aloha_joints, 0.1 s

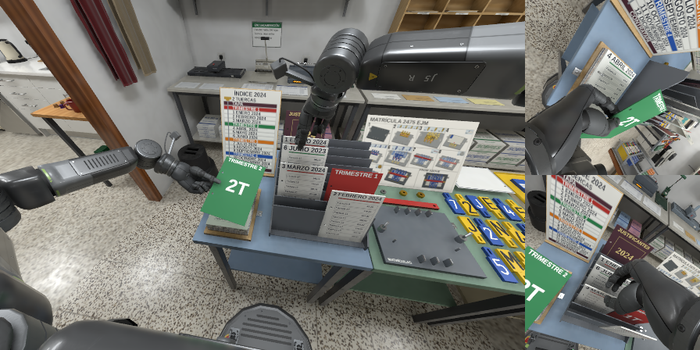R joints 124 23 -110 94 -83 69 -102, 489 -35 318, -18 13 -98, 98 -9 -19, 14, tips 15 33 125, 24 61 126, 6 62 125, -10 40 66, -21 39 59. L joints 81 66 -97 91 140 -58 74, 445 217 165, -15 -99 -6, -28 -2 96, 0, tips 15 -39 124, 24 -51 125, 7 -52 125, -10 -43 56, -22 -42 51. Torso joints 376. Base. Head 8 45. Camera 74 13 600, 70 10 -71, 14 -99 0
[1.407, 1.155, -1.701, 1.582, 2.438, -1.005, 1.294, 0.00, 0.015, -0.039, 0.124, 0.024, -0.051, 0.125, 0.007, -0.052, 0.125, -0.010, -0.043, 0.056, -0.022, -0.042, 0.051, 2.168, 0.393, -1.928, 1.646, -1.449, 1.208, -1.782, 0.14, 0.015, 0.033, 0.125, 0.024, 0.061, 0.126, 0.006, 0.062, 0.125, -0.010, 0.040, 0.066, -0.021, 0.039, 0.059, 0.376, 0.000, 0.000, 0.000, 0.141, 0.786]

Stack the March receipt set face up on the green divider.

[1.353, 1.118, -1.715, 1.478, 2.496, -1.049, 1.347, 0.00, 0.017, -0.055, 0.118, 0.022, -0.043, 0.122, 0.005, -0.045, 0.121, -0.010, -0.043, 0.056, -0.021, -0.042, 0.051, 2.188, 0.416, -1.984, 1.755, -1.604, 1.163, -1.737, 0.15, 0.015, 0.032, 0.125, 0.024, 0.061, 0.126, 0.006, 0.061, 0.126, -0.010, 0.040, 0.065, -0.021, 0.039, 0.059, 0.376, 0.000, 0.000, 0.000, 0.140, 0.786]
